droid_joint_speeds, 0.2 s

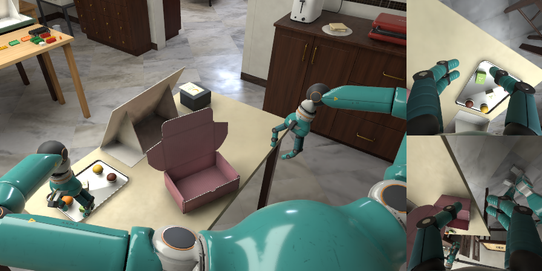R joints 115 81 -94 105 -61 61 14, 501 -202 163, 2 38 -93, -90 -40 -18, 44, tips 0 -31 145, 12 30 147, -12 30 147. L joints 93 104 -85 98 -77 73 82, 438 501 111, -1 0 -100, 38 93 0, 55, tips 0 36 145, 12 -35 147, -12 -35 146. Torso joints 415. Base. Camera -213 253 897, 74 -18 -64, -23 -97 1

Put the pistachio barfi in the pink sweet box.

[0.01, 0.01, 0.00, 0.02, -0.01, 0.00, 0.01, 0.65, 0.000, 0.000, 0.000, 0.000, 0.000, 0.000, 0.000, 0.000, 0.000, 0.00, 0.02, 0.00, 0.02, 0.00, -0.01, 0.00, 0.56, 0.000, 0.000, 0.000, 0.000, 0.000, 0.000, 0.000, 0.000, 0.000, 0.000, 0.054, 0.127, -0.34]
